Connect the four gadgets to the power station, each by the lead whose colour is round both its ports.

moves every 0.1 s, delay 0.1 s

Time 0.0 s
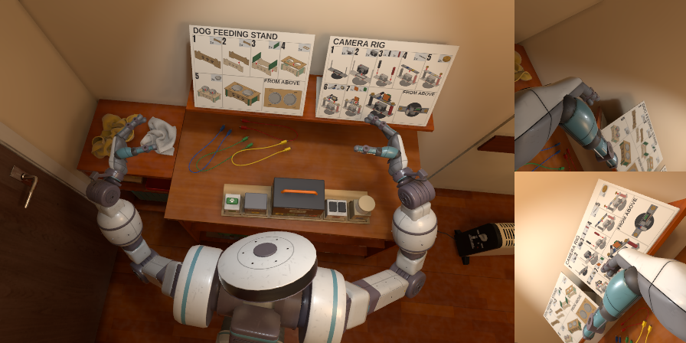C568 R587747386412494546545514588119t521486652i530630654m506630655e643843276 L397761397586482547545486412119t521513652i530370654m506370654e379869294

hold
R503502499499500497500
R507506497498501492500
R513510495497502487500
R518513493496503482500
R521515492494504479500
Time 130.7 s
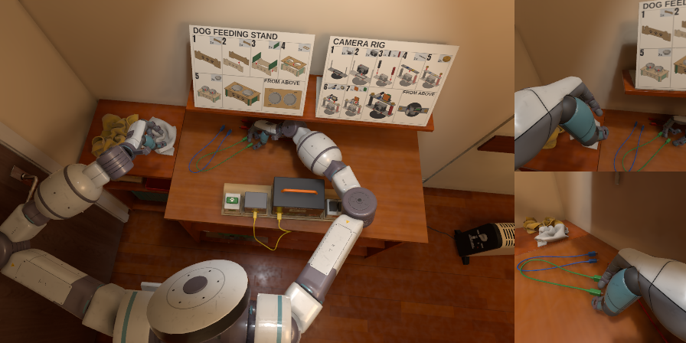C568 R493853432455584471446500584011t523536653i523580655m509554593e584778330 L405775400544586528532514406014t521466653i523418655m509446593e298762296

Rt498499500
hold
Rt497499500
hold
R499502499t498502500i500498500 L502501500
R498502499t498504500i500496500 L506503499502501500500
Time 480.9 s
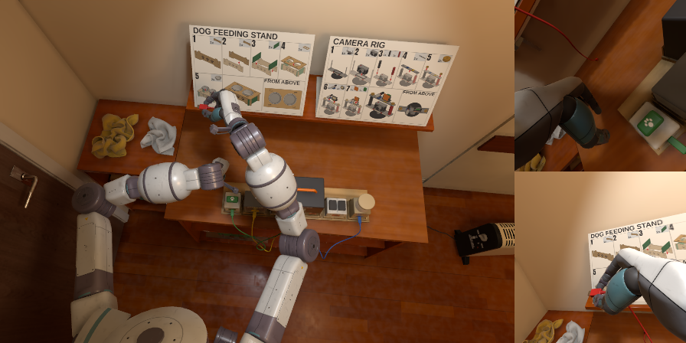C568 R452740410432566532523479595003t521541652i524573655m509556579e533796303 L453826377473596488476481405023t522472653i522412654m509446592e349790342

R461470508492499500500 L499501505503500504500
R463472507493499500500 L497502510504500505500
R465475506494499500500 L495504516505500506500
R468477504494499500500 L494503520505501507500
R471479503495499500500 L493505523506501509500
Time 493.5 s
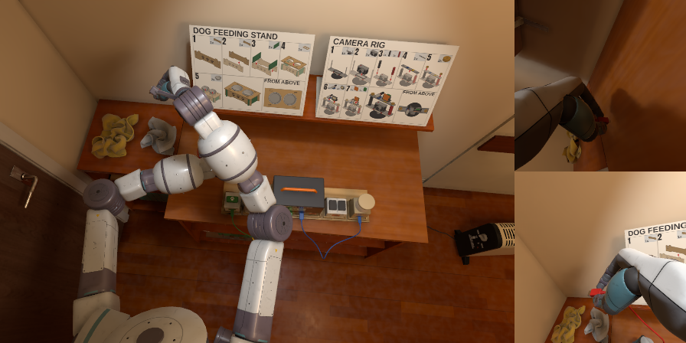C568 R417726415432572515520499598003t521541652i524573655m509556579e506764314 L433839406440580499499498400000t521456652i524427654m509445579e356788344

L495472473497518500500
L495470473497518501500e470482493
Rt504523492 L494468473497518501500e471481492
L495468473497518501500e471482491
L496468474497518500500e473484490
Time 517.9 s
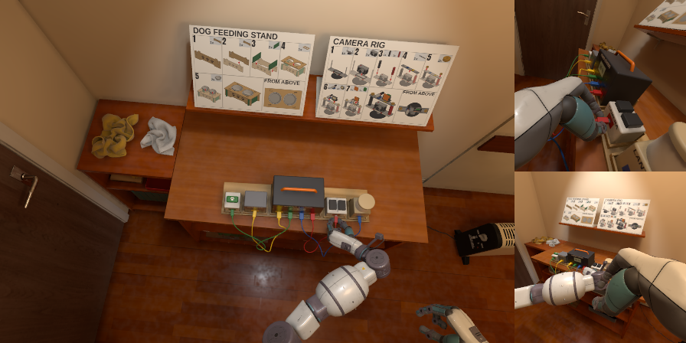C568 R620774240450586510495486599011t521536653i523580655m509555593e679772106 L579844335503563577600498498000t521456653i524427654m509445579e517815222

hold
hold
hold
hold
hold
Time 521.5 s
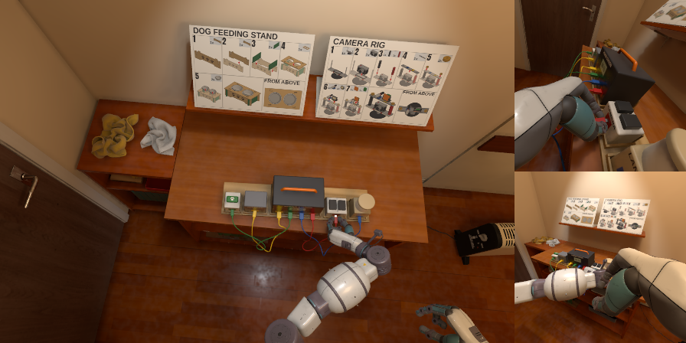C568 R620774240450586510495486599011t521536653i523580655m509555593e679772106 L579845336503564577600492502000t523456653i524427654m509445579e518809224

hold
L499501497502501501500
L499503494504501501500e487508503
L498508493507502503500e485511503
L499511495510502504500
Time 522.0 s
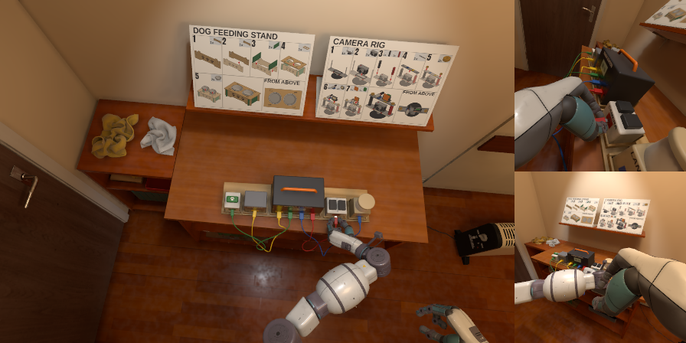C568 R620774240450586510495486599011t521536653i523580655m509555593e679772106 L579845335503562579600493501000t523456653i524427654m509445579e516811225

L500516496512502505500
L501517499513501504500
L500515500509501503500
L500511500t500490497
L500506500
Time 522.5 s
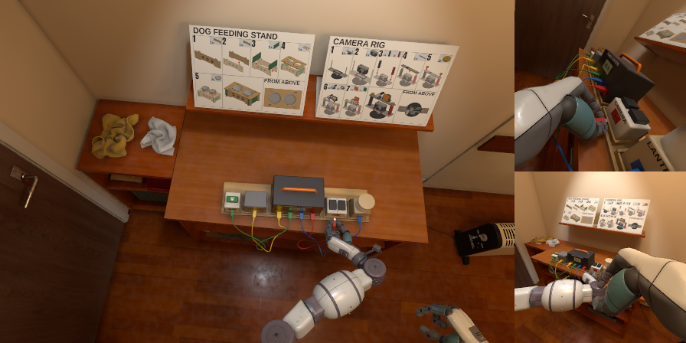C568 R620775240450586510495486599011t521536653i523580655m509555593e679772106 L579852334502546589600501497000t523456653i524427654m509445579e513818223

L500506500e503498501
L500505500e502497502
hold
hold
R500501501
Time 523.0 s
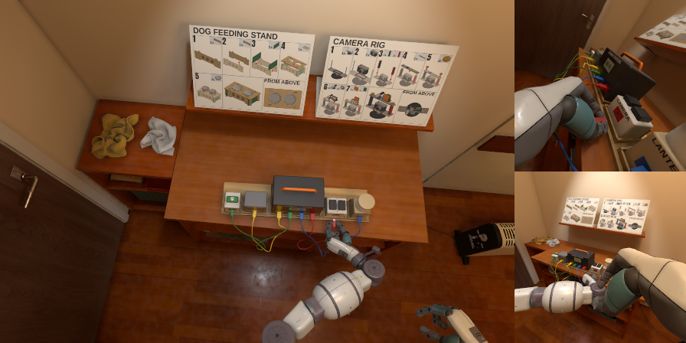C568 R620774240450586510495486599011t521536653i523580655m509555593e679772106 L579853334502545589600500497000t524456653i524427654m509445579e514817223

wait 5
Lt498490497
hold
hold
hold
Lt497491497
hold
hold
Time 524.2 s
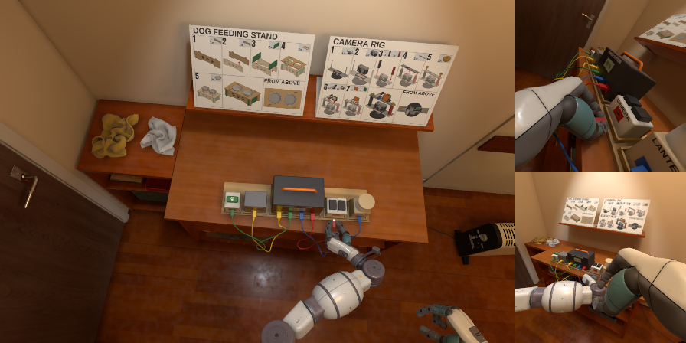C568 R620774240450586510495486599011t521536653i523580655m509555593e679772106 L579853334502545589600500497000t524456653i524427654m509445579e513818223

hold
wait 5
Lt496491497i502511497
hold
hold
hold
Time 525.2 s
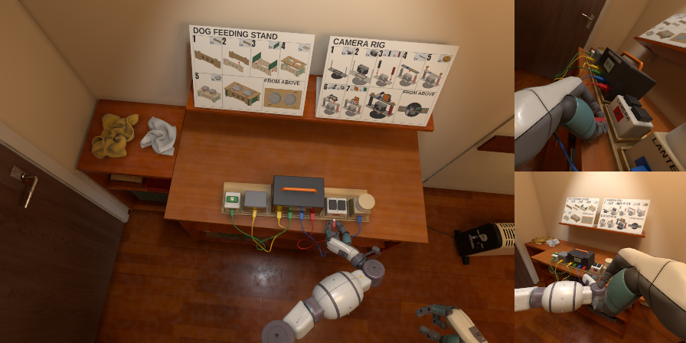C568 R620774240450586510495486599011t521536653i523580655m509555593e679772106 L579853334502545589600500497000t523456653i524427655m509445579e513817223

hold
hold
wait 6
L500505501500499502500
L500506501500498502500
L501508501500498503500
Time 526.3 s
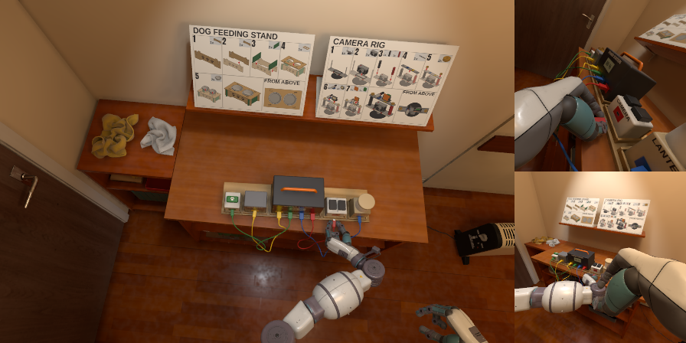C568 R620774240450586510495486599011t521536653i523580655m509555593e679772106 L579853334502545589600501498000t523456653i524427655m509445579e514817223

L500509501499498503500
L500510501499498503500t494492497
L499511501499498503500
L499511501
Lt497491498
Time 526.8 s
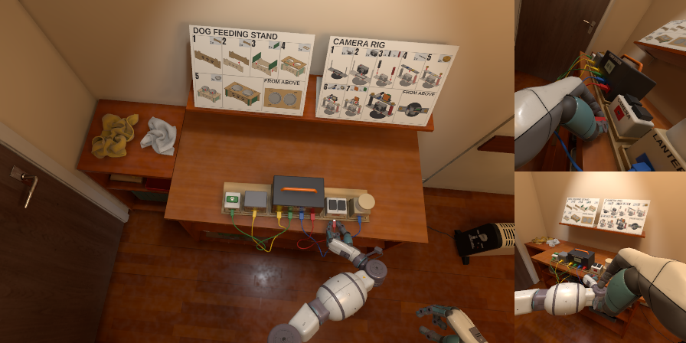C568 R620774240450586510495485599011t521536653i523580655m509555593e679772106 L579853334497544590600504501000t525455652i524426655m509445579e519816221

hold
hold
hold
L499509503
Lt496493498i501509497
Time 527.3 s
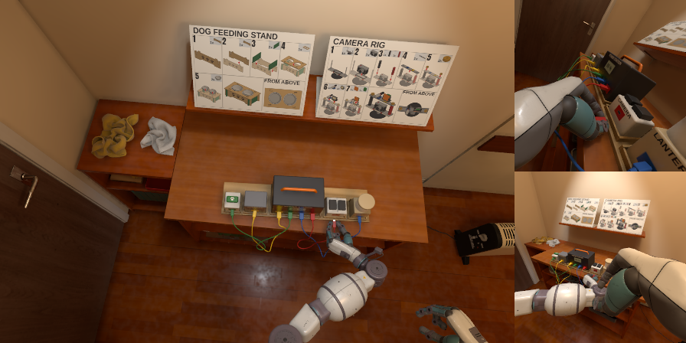C568 R620774240450586510495485599011t521536653i523580655m509555593e679772106 L579854333497544590600505501000t527455653i525426655m509445579e520816220

Lt496495499i500507498
Lt496497499i500506498
Li500505498
Lt496498499m500500502
Li500504499
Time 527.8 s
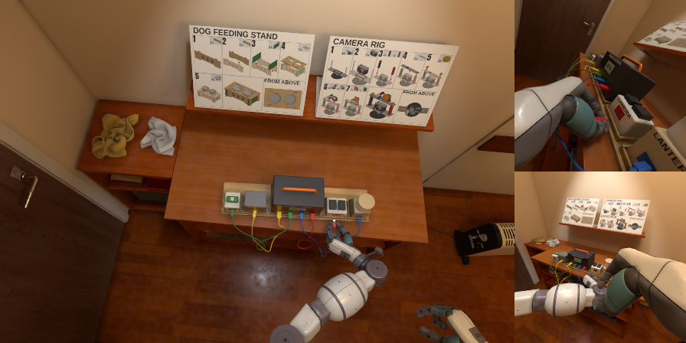C568 R620774240450586510495485599011t521536653i523580655m509555593e679772106 L579854333497544590600505501000t526455653i525426655m509445579e520816220

Lt495499500m500500503
hold
Lm500501503
Li500504499
hold
Lt495500500m500500501
Lt495498499i500506498m500500501
L498506502498500499500t497489497i502514496
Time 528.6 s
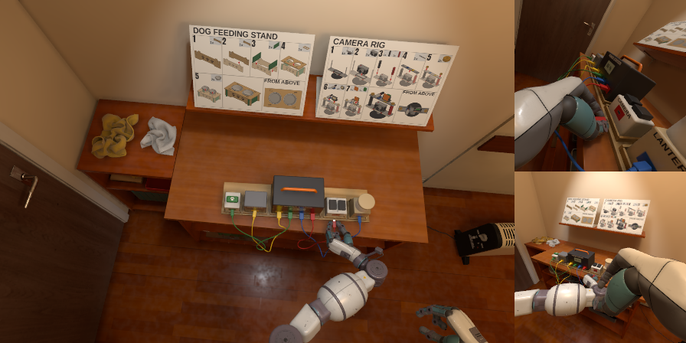C568 R620774240450586510495485599011t521536653i523580655m509555593e679772106 L579853333497544590600505501000t526455653i525425655m509446584e520816220

L498503501498500497500t498479492i504524491m500500499
L498500501498500495500t499473489i505529488m500499497
L498497500497500495500m500500497
L499491499494501496500t500473489m500499497
L500484500491501498500m500499497
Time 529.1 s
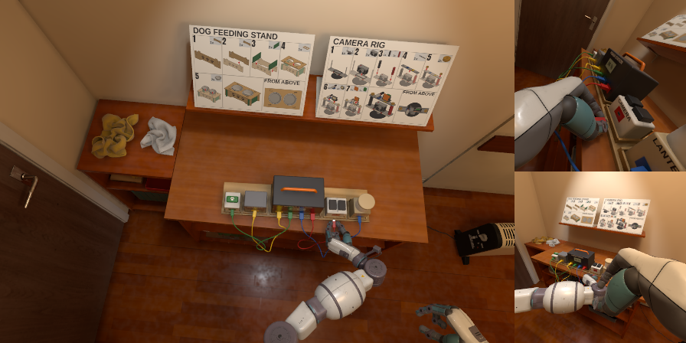C568 R620774241450586510495486599011t521536653i523580655m509555593e679772106 L579853333500547588600499500000t524455653i524427654m509445582e516817222

L500479502490501499500
L500479503490500499500
L500484503492500499500t503473488e501484506
L500488504495500500500
hold
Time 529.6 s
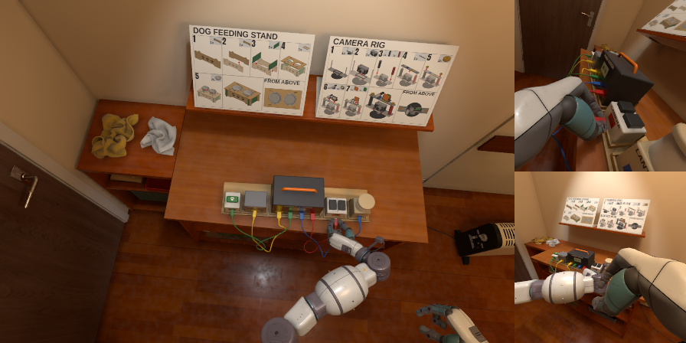C568 R620774240450586510495486599011t521536653i523580655m509555593e679772106 L579844334502560580600497500000t523454652i524427654m509444579e514811226

Lt504473489
hold
hold
hold
R500499500 L500499501
Re500504503 L500498501e499502502
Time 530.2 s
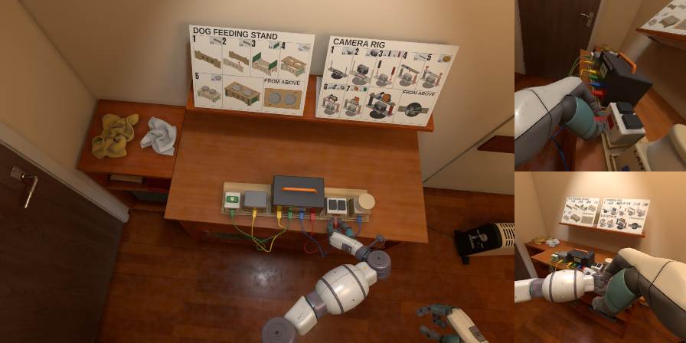C568 R620774240450586510495486599011t521536653i523580655m509555593e679772106 L579844334502561579600497500000t523455652i524427654m509444579e514809226

Re500507504 Le497505504
Re500510505 Le495510506
Re501510505 Lt505473489e495512507
R500499500e501512506 L500499500e494514509
Re501514507 Le494514510
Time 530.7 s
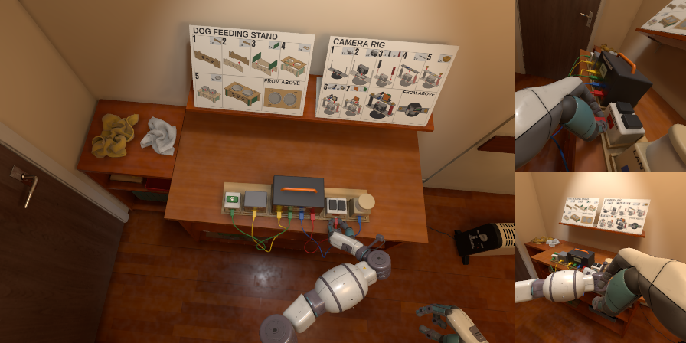C568 R620774241450586510495486599011t521536653i523580655m509555593e679777108 L579844335502561579600497500000t524455652i524427654m509444579e512814229

Re501515508 L500499500e495515509
Re501514508 Le496515508
R500500500e501512507 Le496513508
R500501500e501510506 L500500500e497511507
Re501508504 L500501501e498509504
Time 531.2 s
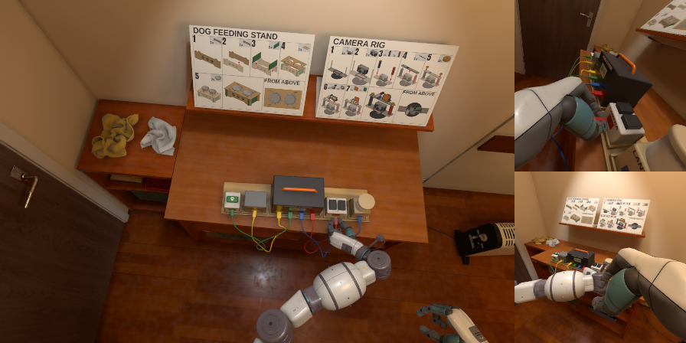C568 R620774241450586510495486599011t521536653i523580655m509555593e680783111 L579843334502561579600497500000t524455652i524427654m509444579e511820233

L500501500e499505503
hold
hold
hold
L500501500
Lt505472489i505527489
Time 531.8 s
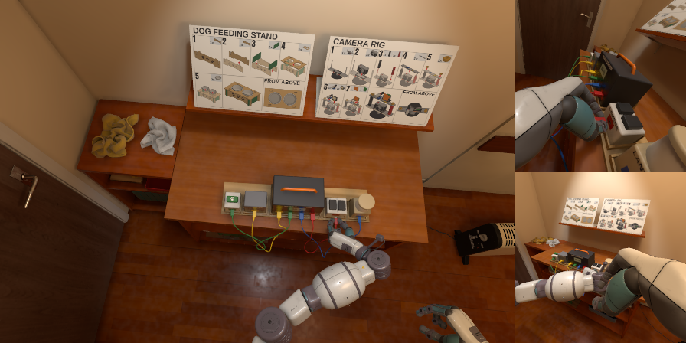C568 R620774240450586510495486599011t521536653i523580655m509555593e680785112 L579844334502561580600497500000t524455652i524427654m509444579e510822234

R500501500
L501502502500499503500
L503503504501499507500
L504502504
L502501503500500503500
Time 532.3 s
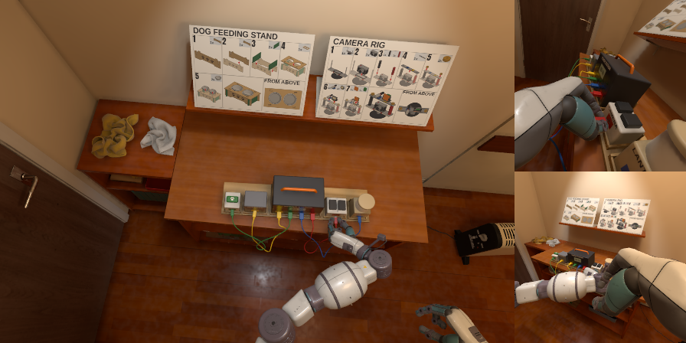C568 R620774240450586510495486599011t521536653i523580655m509555593e680785112 L579844336498560580600503501000t525454652i524426655m509444579e513821233

hold
hold
hold
hold
hold
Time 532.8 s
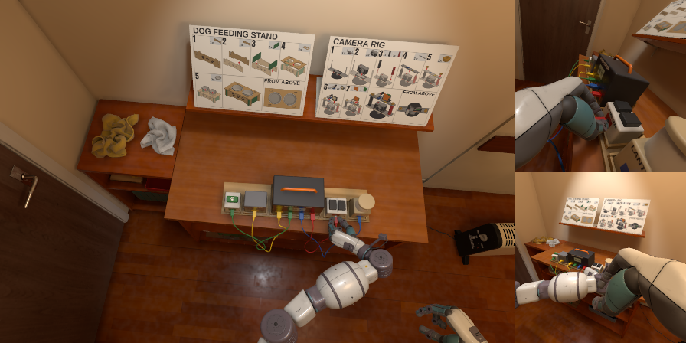C568 R620774240450586510495486599011t521536653i523580655m509555593e680785112 L579844336497560580600504501000t526454652i524426655m509444579e514821233

hold
hold
hold
hold
hold
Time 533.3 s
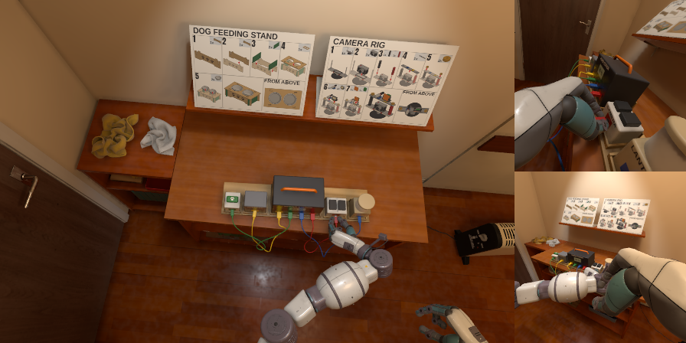C568 R620774241450586510495486599011t521536653i523580655m509555593e680785112 L579844336497560580600504501000t527453652i524426655m509444579e514821233

hold
hold
hold
hold
hold
hold
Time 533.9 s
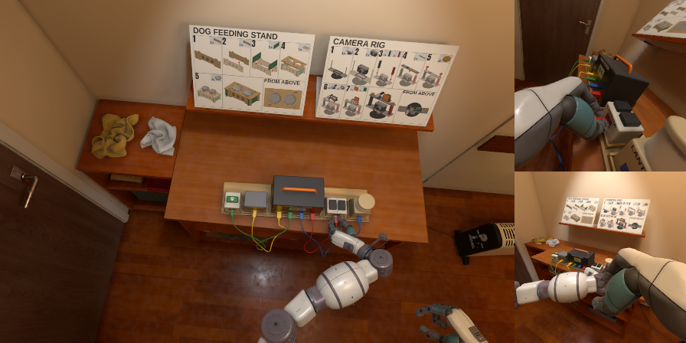C568 R620775241450586510495486599011t521536653i523580655m509555593e680785112 L579844336497560580600504501000t527453652i524426655m509444579e514821233

hold
Lt501475489i505529487
hold
hold
hold
hold
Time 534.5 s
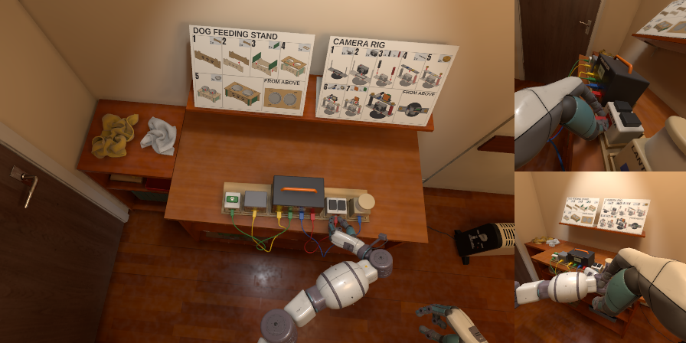C568 R620774241450586510495486599011t521536653i523580655m509555593e680785112 L579844336497560580600504501000t526454652i528426655m509444579e514821233

hold
L501500500497498496500
L501499501494496492500t503474489i501530487
L501499501494497493500
L500500502
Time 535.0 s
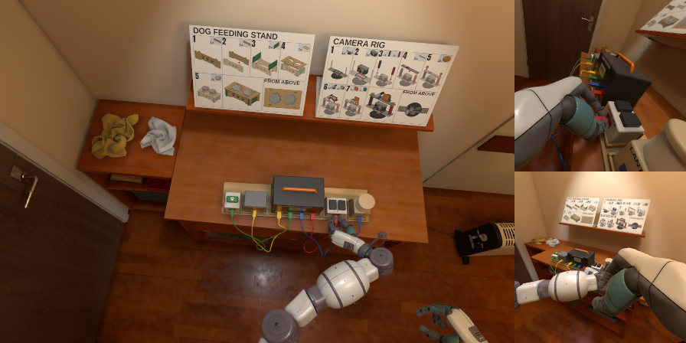C568 R620774241450586510495486599011t521536653i523580655m509555593e680785112 L580844336498563577600499503000t526454652i527426655m509444579e516820232

L500502503t504474489i505528488
L500501503500499500500e502492501
L500500503500499499500e503490502
L500500505500499499500e503490500
L500500505500499499500
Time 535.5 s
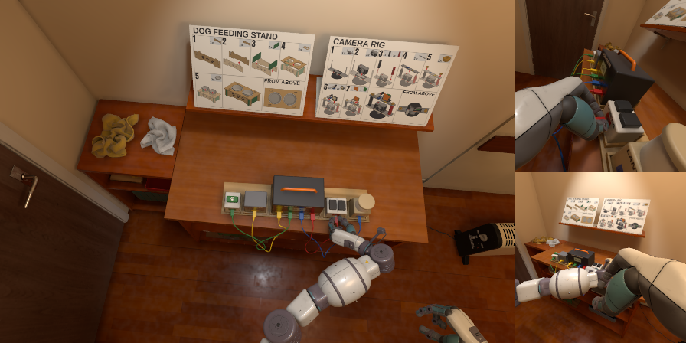C568 R620774240450586510495486599011t521536653i523580655m509555593e680785112 L580844337499566576600496505000t527453652i524426655m509444579e517817233

hold
hold
hold
hold
hold
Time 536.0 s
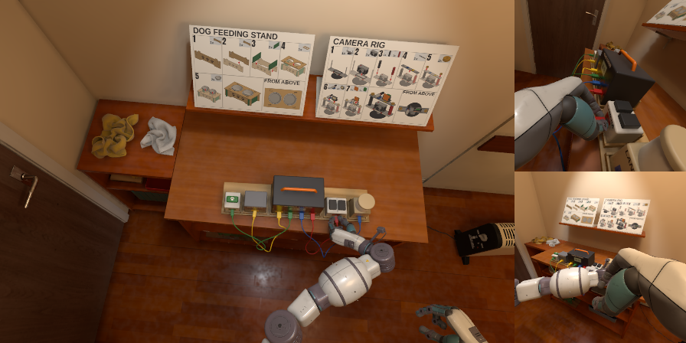C568 R620774240450586510495486599011t521536653i523580655m509555593e680785112 L580844337499566575600495506000t526453652i524426655m509444579e518815232

hold
L500502503501502503500t503475490
L500502502503504507500
L501503502504505510500
L501502501504506511500
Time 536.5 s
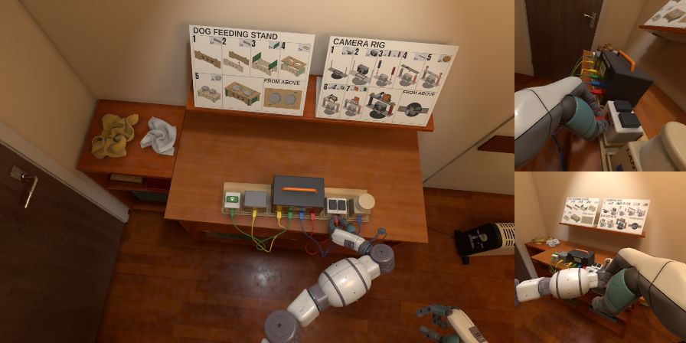C568 R620774240450586510495486599011t521536653i523580655m509555593e680785112 L580844337498565576600499504000t526453652i524426655m509444579e517816233

L501501501504506511500
L499501502504505509500
L499500502502503506500
hold
hold
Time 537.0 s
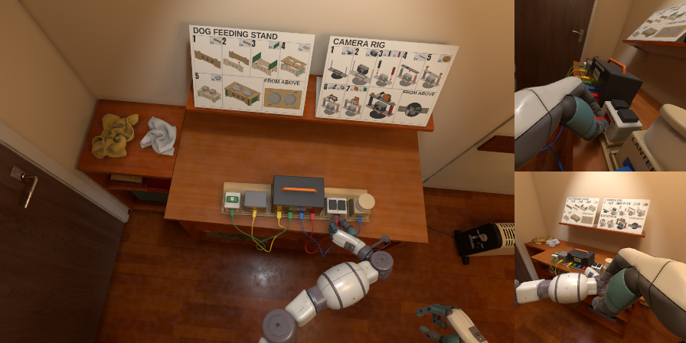C568 R620774240450586510495486599011t521536653i523580655m509555593e680785112 L580844337494560580599515496000t526454652i524426655m509444579e515818233

L499499503
L499500504
hold
L500501504
hold
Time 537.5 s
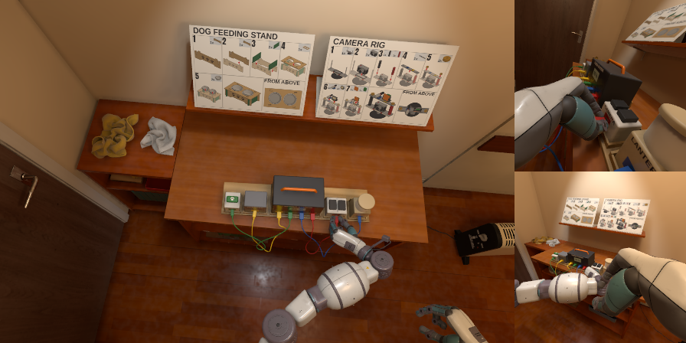C568 R620774240450586510495486599011t521536653i523580655m509555593e680785112 L580844337494560580599515496000t526454652i524426655m509444579e515818233

hold
L498501502502501500500
L497501500504501500500
L497501499
L498500500502500500500
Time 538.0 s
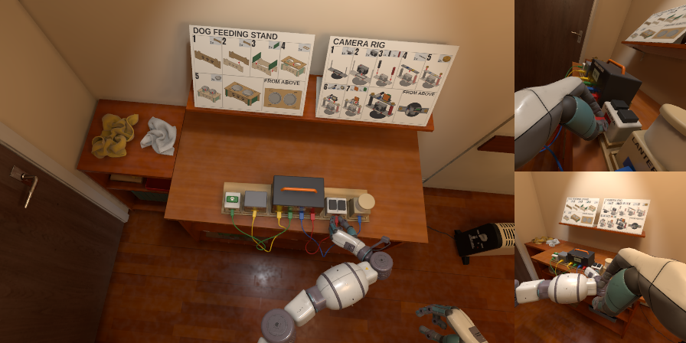C568 R620775241450586510495486599011t521536653i523580655m509555593e680785112 L580844337495557582599515495000t526454652i524426655m509444579e513819234

L499500502
L499500503
L499500504
L499501504
hold
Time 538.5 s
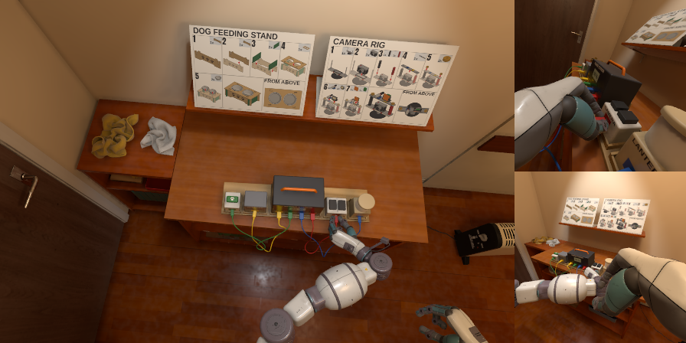C568 R620774240450586510495486599011t521536653i523580655m509555593e680785112 L579844337495557582599515495000t526454652i524426655m509444579e513819234

hold
hold
hold
hold
L499501504t503469486i507534484
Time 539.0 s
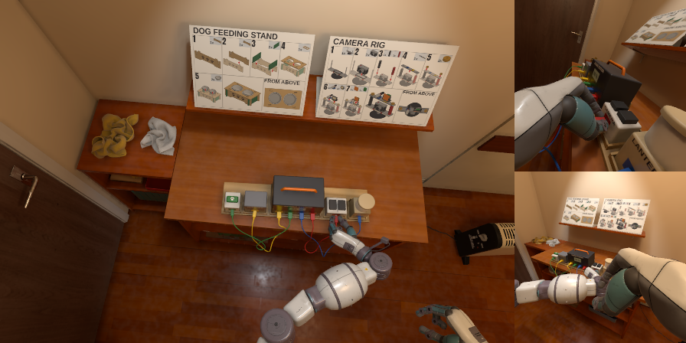C568 R620774240450586510495486599011t521536653i523580655m509555593e680785112 L579844337495557582599515495000t526454652i524426655m509444579e513819233

L499501504499500500500t503468485i507535483
L499501504i507536483
L498501505t504468485
hold
hold
